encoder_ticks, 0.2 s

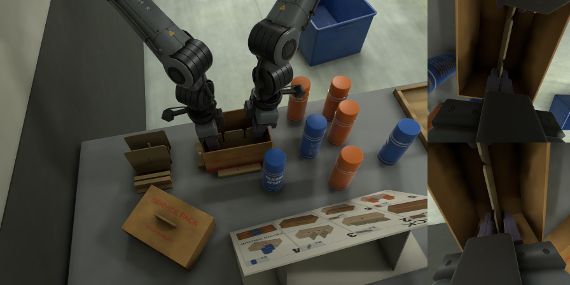R joints 80 16 -116 62 -56 7 49, 567 -139 74, 1 8 -100, 100 0 1, 22. L joints 79 -4 -118 47 -55 14 57, 566 -14 84, 0 -15 -99, -100 1 0, 6. Torso joints 578. Base. Camera 1050 -127 819, -54 -1 -84, 14 98 -10
2956,2232,728,2751,1409,2129,2610,22,2946,2003,707,2583,1419,2209,2699,6,578,0,0,2048

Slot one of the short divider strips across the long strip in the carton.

2960,2236,731,2759,1406,2128,2613,22,2946,2003,707,2582,1419,2210,2698,0,578,0,0,2048
